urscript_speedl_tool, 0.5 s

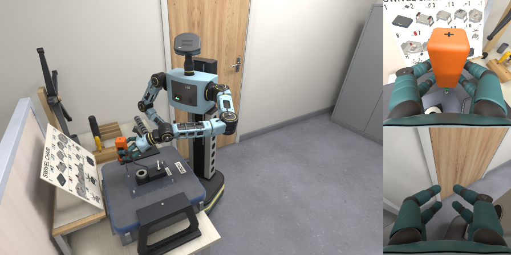R -143 981 1551, 10 43 90, 99 0 -11, 21, tips 18 -19 131, 19 18 131, -19 18 131, -19 -18 131. L -326 616 797, -91 40 -10, -11 -1 99, 35, tips 18 27 130, 19 -24 130, -19 -25 130, -19 26 131. Base. Camera 1635, -1 52 85, 100 2 0

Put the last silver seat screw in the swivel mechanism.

speedl(in_tool([0.000, 0.000, 0.001, 0.00, 0.00, 0.00]), a=5) # right
rq_move(207) # right
set_thumb([0.000, 0.000, 0.000]) # right
set_index([0.000, 0.000, 0.000]) # right
set_middle([0.000, 0.000, 0.000]) # right
set_ring([0.000, 0.000, 0.000]) # right
speedl(in_tool([-0.003, 0.001, 0.001, 0.00, 0.00, 0.00]), a=5) # left
rq_move(209) # left
set_thumb([0.000, 0.000, 0.000]) # left
set_index([0.000, 0.000, 0.000]) # left
set_middle([0.000, 0.000, 0.000]) # left
set_ring([0.002, 0.000, 0.000]) # left
set_base([0.000, 0.000, 0.000])
